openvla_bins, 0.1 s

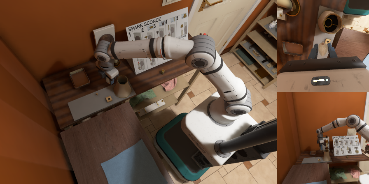R -153 -65 922, -6 45 89, 72 63 -28, 31. Base. Camera 962, 7 -45 -89

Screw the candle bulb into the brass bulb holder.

130 115 122 131 111 93 66 128 128 128
